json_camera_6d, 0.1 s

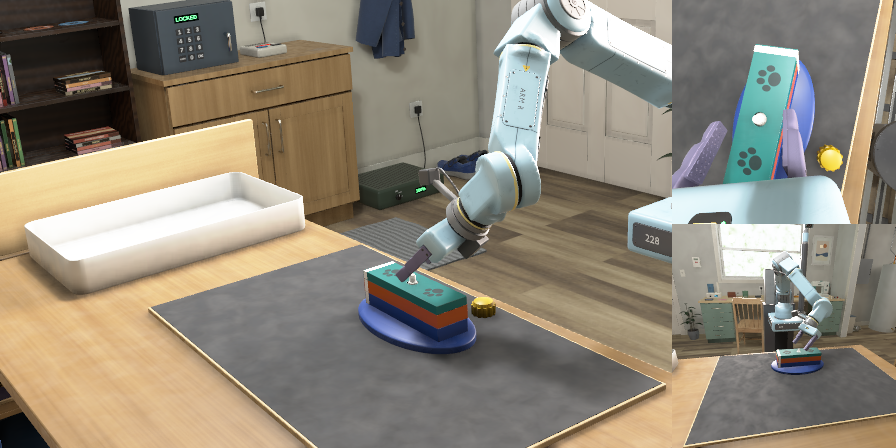R 142 50 1430, -51 58 64, 58 -32 75, 66. Camera 1437, -8 -94 -33
{"arm": {"position": [0.142, 0.050, 1.430], "rotation": [-0.635, -0.752, 0.177, 0.583, -0.317, 0.748], "gripper": 0.066}}

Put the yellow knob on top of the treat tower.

{"arm": {"position": [0.145, 0.045, 1.431], "rotation": [-0.719, -0.686, 0.112, 0.447, -0.334, 0.830], "gripper": 0.065}}
